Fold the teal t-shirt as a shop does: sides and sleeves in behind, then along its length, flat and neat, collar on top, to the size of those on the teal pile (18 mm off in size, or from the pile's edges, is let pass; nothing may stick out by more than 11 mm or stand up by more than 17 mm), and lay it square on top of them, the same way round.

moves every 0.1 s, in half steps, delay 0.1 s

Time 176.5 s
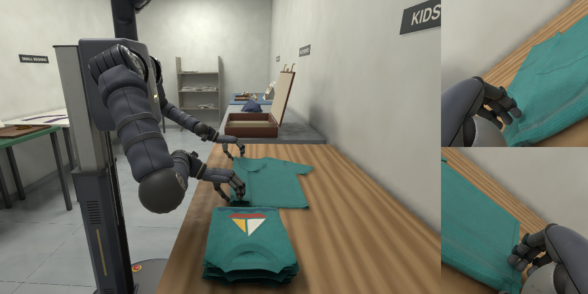C517 R513605445542590496590457492033t515522624i521571625m504570625r487570622l472572609e471560368 L522604547542590496410543508033t515477624i521429625m504430625r488430622l472428609e419544597

Li500501500
R497498499 L498498501t500499500i500501500
hold
L497498499
R498498501501500502500 L497498499501500502500
hold
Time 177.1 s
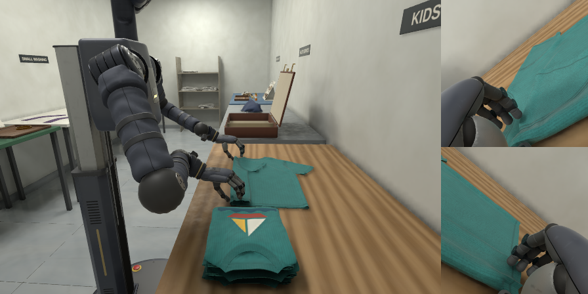C517 R512604445542591496590458492032t515523624i521570625m504570625r487570622l472573609e471560368 L521604547542591496410542508031t515476624i521430625m504430625r488429622l472428609e419544597

R497498499 L497498499
R496498500499500503500 L496498500499500503500
R494498501 L494498501
R494498501 L493498500
R491498501499500503500 L491498501500500504500
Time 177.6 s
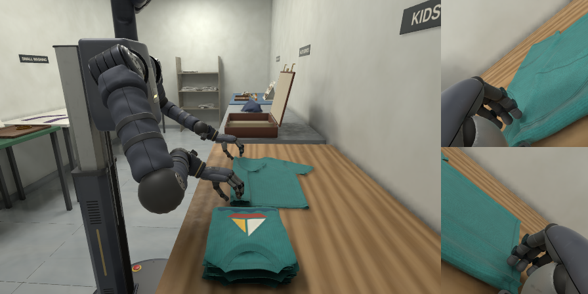C517 R511604445541591496591459492032t515523624i521570625m504570625r487570622l472573609e471560368 L520604547541591496409541508031t515476624i521430625m504430625r488429622l472428609e418542598

R487498501501500506500 L487498501501500506500
R482498501501500506500 L484498500501500506500
R479500501500500507500e501500502 L479500501500500507500
R478498502500500507500 L478500502500500507500
R480498503501500506500 L480498503500500507500
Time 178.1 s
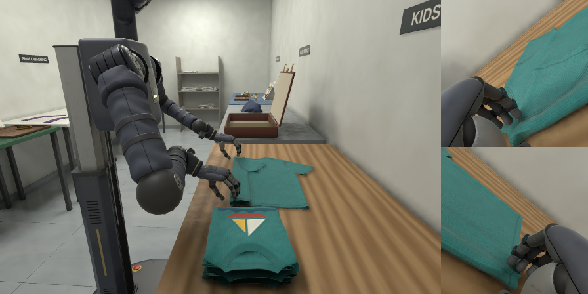C517 R507603445536593497593464492032t515523624i521570625m504570625r487570622l472573609e471560368 L516603548536593497407536508031t515476624i521430625m504430625r488429622l472428609e418538600

R484500500501500509500 L485498502501500506500
R488496500501500509500 L489496502502500508500
R496490500501500509500 L495492499501500509500
R500486500502500511500 L500486500500500512500
R500476500500500512500 L500476500501500513500
